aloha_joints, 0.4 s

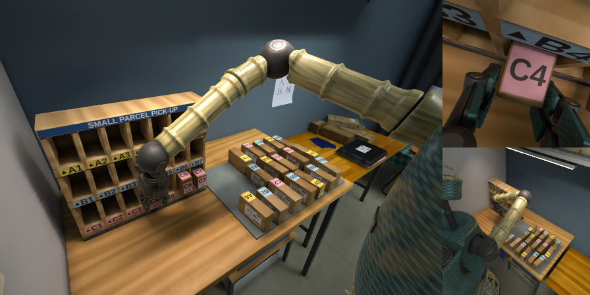R joints 105 7 58 91 -93 -62 102, 775 128 92, 27 -9 -96, -29 -96 1, 49. Torso joints 705. Base. Camera 272 433 649, 51 -69 -51, -79 -61 4
[1.826, 0.116, 1.004, 1.597, -1.621, -1.091, 1.783, 0.43, 0.705, 0.000, 0.000, 0.000]

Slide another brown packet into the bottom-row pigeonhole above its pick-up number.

[1.844, 0.104, 0.999, 1.660, -1.633, -1.090, 1.856, 0.43, 0.706, 0.000, 0.000, 0.000]
